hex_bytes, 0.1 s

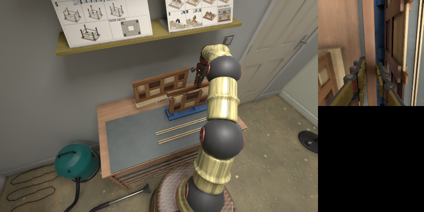R 299 725 761, 1 100 1, 33 1 -94, 18. Camera 947, 0 79 61, 100 0 0

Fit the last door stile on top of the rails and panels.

8038A3735800800800FFF
